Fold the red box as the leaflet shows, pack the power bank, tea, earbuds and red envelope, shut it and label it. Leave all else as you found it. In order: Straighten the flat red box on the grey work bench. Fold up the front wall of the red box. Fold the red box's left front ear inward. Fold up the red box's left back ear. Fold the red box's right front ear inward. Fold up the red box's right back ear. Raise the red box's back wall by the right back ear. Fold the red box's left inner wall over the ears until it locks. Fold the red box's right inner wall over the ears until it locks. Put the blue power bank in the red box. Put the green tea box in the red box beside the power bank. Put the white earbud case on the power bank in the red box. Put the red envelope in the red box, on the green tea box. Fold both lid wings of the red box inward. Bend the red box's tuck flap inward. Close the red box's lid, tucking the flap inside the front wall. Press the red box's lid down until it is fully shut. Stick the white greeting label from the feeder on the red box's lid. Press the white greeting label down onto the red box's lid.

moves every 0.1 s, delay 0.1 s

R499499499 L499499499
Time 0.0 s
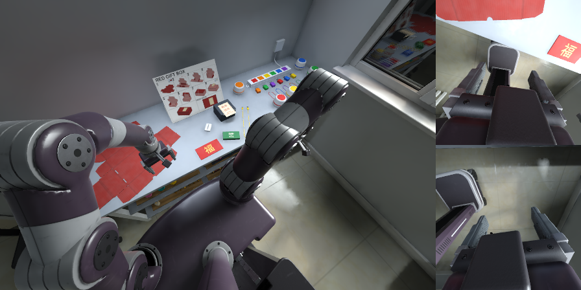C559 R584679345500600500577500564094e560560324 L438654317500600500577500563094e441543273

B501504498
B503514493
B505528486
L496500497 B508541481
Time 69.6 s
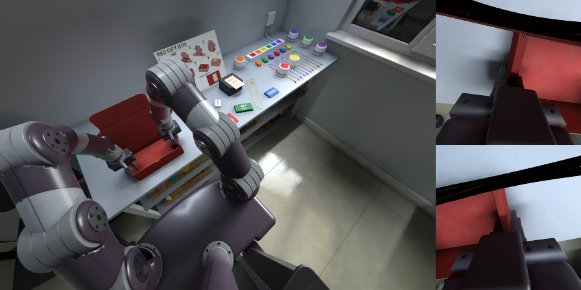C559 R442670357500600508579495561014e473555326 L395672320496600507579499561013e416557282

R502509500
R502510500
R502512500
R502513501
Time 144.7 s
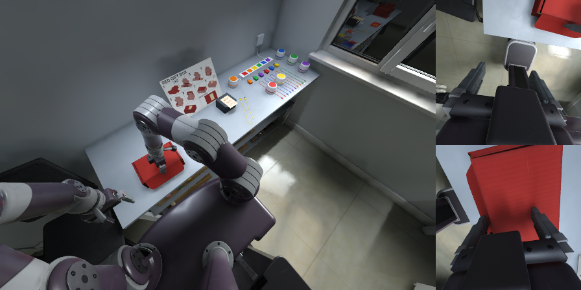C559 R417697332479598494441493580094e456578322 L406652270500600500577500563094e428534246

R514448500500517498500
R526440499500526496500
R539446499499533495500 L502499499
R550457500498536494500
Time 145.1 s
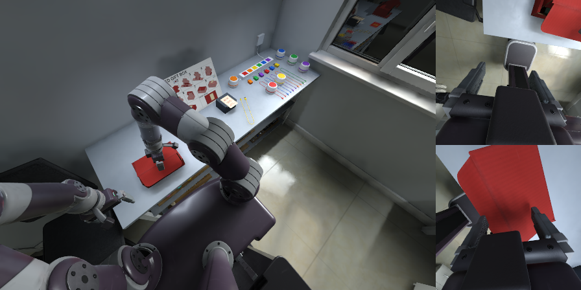C559 R425677332482598500466494594094e463561318 L406653270500600500577500563094e429534245

R557468501498537494500
R563478502497537494500
R567484501497537494500
R569485501497537494500
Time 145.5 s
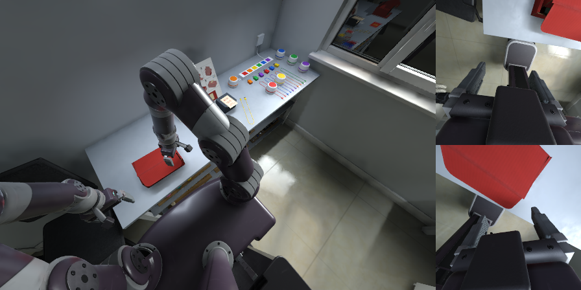C559 R449664333490599504520498598094e478545314 L406653270500600500577500563094e428534246

R568483501497537495500
R567478500496537495500e547483487
R561475500495535496500e549486478 Le504502496
R538483499497521497500
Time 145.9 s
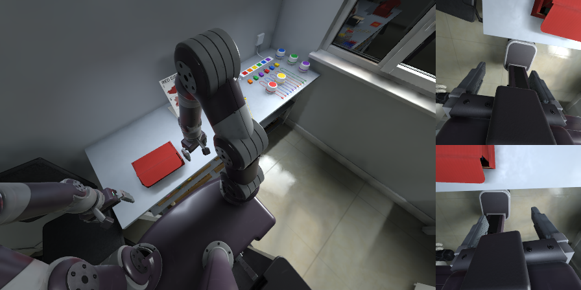C559 R477655334497600502569500573094e496535311 L406651270500600500577500563094e429533245

R514493498
R502499499500502498500
R500500500
hold
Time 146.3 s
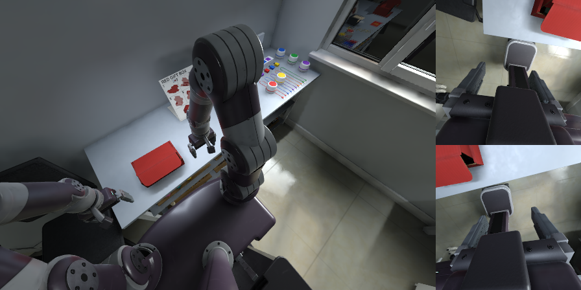C559 R483652334500600500577500563094e503533307 L406651270500600500577500563094e429533245

hold
hold
hold
R501499500
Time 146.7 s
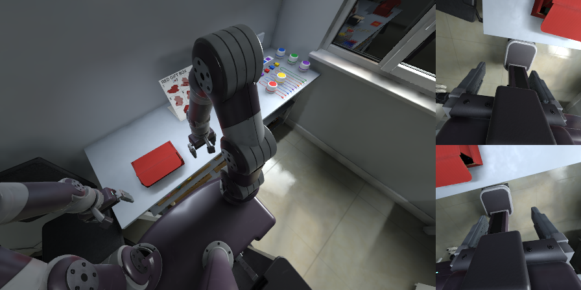C559 R483651334500600500577500563094e503533307 L406651270500600500577500563094e429533245

hold
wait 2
R490506495499485502460 L488505519504512500460
R480513491499471504460e488509507 L475511539508524500460
R475516491499466505460 L469514547510529501470
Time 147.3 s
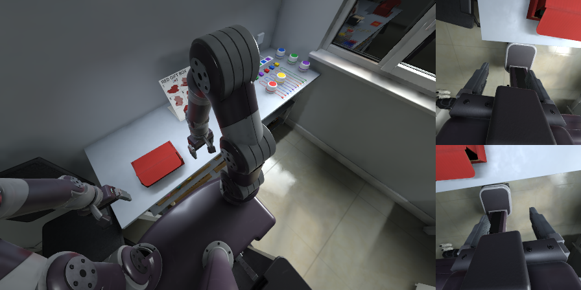C559 R480653333498600499567502574071e501533309 L402652276500600504585498553065e426534247

R474515491498466506460 L469513548510529501500
R475514490498466506460 L470512547510529501500
R476514489498465506482 L471513547510529501500
R476515489499465506500 L473513547511529502500
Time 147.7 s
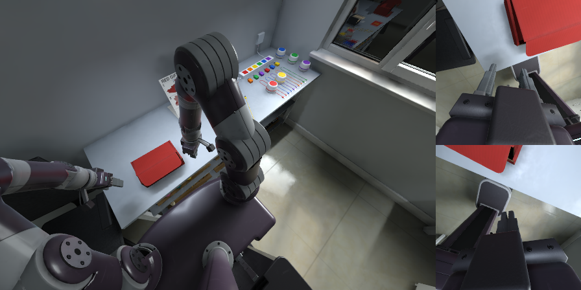C559 R470659328492600494522507597000e495537312 L389657296505599516599493512050e416542257

R476515490499466506500 L475514548511529502500
R476514490498466506500 L480516548510528501500
R476514490498466506500 L486518550510528501500
R476515490498466506500 L492519552511528501500
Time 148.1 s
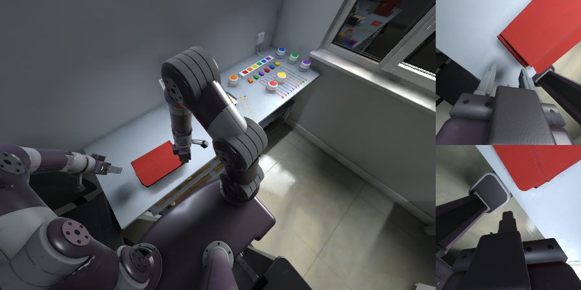C559 R460666324489599486471510595000e488544315 L379664317513596526595496469050e405555268

R476517489499468506500e484522502 L497520553511527501500e491522515
R472524487499479504500 L501521552510526501500
R467531485 L503524551509526501500
R471533487 L509526547507519501500
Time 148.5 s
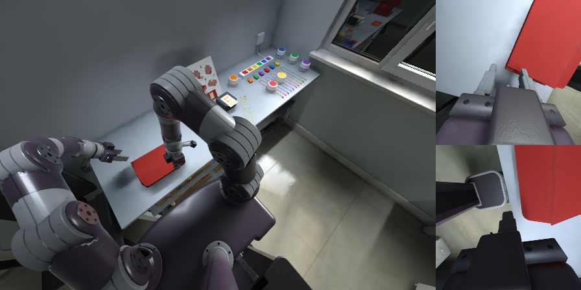C559 R448676319490598480437509577000e478554315 L377674340524592531575503433050e398573281

R478531491 L518527543505510500500
R488527497 L526527539503504500500
R495523501500500502500 L531529535
R500514501 L527533527
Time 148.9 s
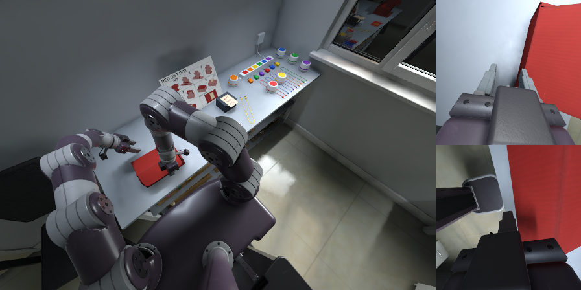C559 R440689316490598480437509577000e468566316 L386686358529590532564507423050e401592291

R501504501 L520533516
L514521503
R500499499 L510507494
L506500493
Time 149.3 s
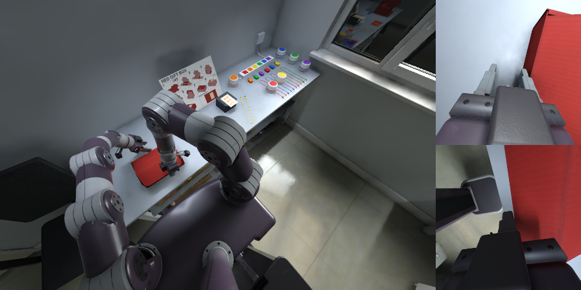C559 R440692317489597480437509577000e467570316 L393697363528590532564507424050e405605296

hold
hold
hold
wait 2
R500499499 L501498498
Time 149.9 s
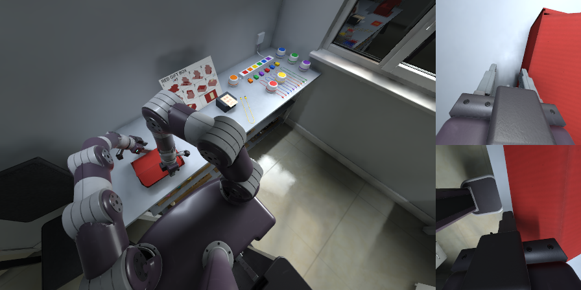C559 R440692317489597480437509577000e467570316 L394697362528590533564507424050e405603296

hold
hold
hold
R498499502
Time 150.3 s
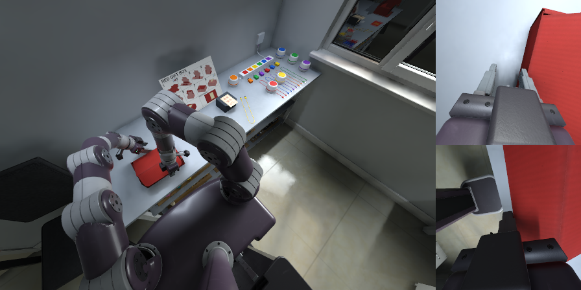C559 R439692317489597480437509577000e467570316 L394697362528590533564508424050e405602296

R496498504
R496493505
R496486505
R497483504
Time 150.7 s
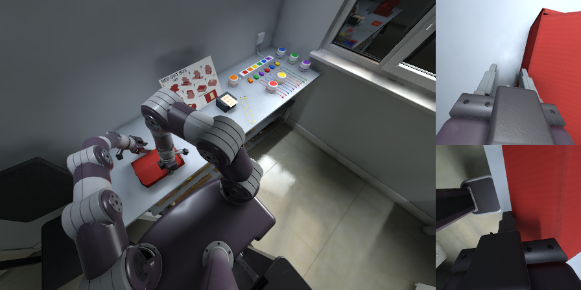C559 R438690319489597480437509577000e467569317 L394697362528590533564507424050e405602296

R498483503
R498484503
R498484503
R497484503e501488500
